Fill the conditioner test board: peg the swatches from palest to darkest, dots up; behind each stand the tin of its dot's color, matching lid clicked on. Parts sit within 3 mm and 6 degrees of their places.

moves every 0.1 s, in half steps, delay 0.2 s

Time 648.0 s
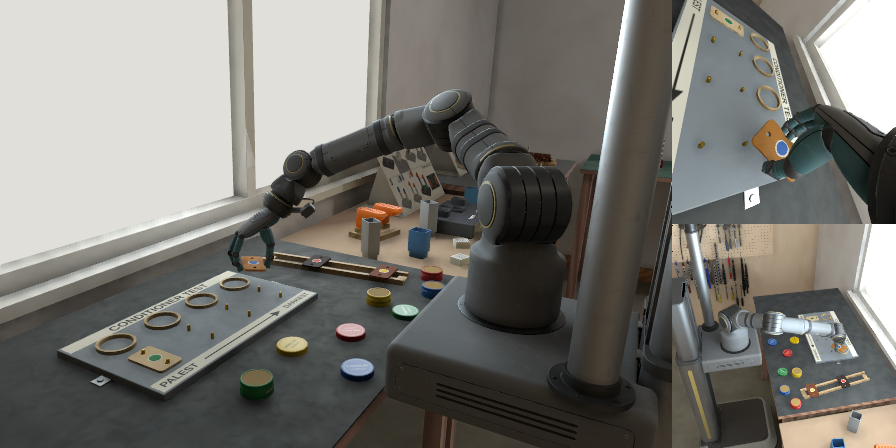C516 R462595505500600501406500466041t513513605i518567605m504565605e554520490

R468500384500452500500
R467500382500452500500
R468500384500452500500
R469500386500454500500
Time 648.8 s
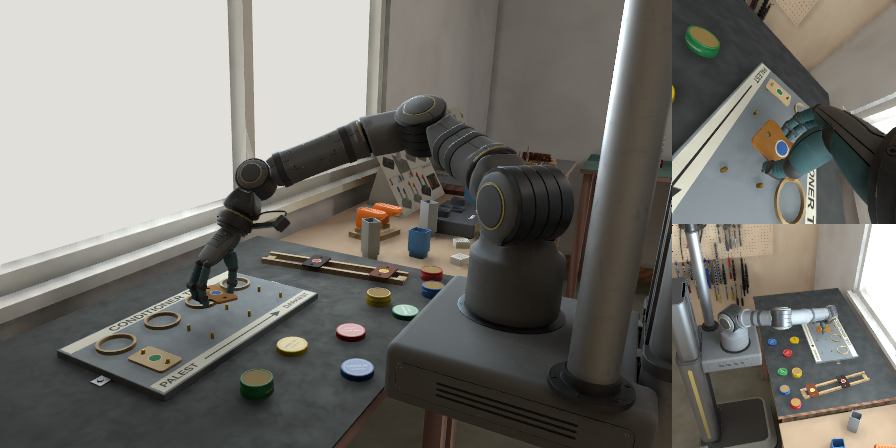C516 R452595467500600500437500423041t513513605i518567605m504565605e541522486

R488520452500480500500
R494518474
hold
hold
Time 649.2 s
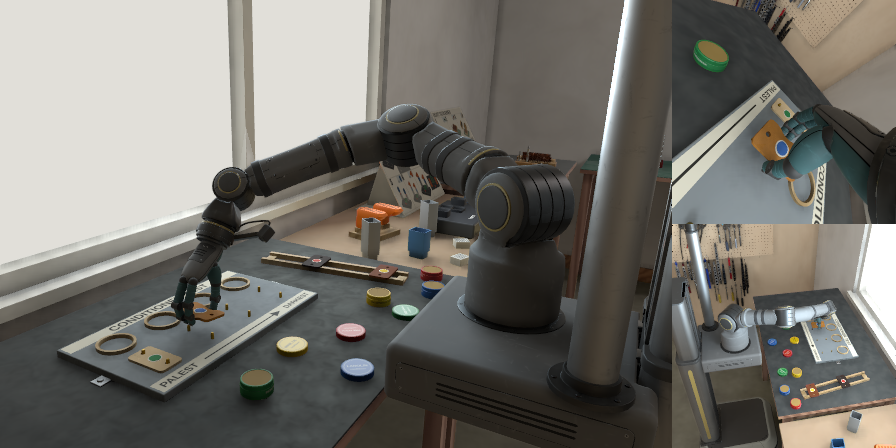C516 R449598455500600500450500413041t513513605i518567605m504565605e533526483

hold
hold
R501502502500498500500
R503506501500496500500
R502510499500492500500
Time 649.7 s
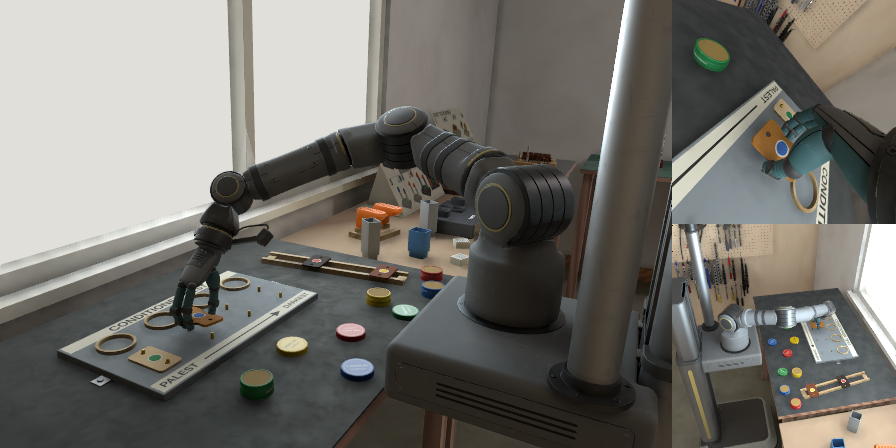C516 R448599454500600500451500413041t513513605i518567605m504565605e532527483

R502514499500492500500
R502516499500492500500
R503518501
R501518502
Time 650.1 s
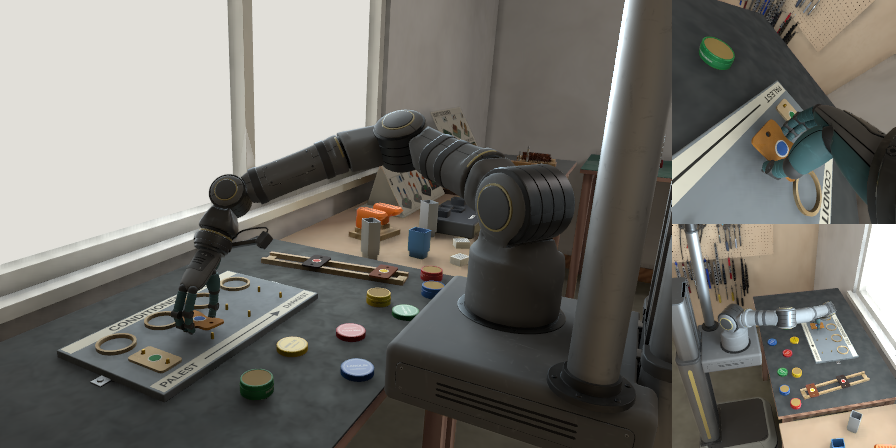C516 R449601454500600500454500411041t513513605i518567605m504565605e532528483

R501516502
hold
hold
R500500500
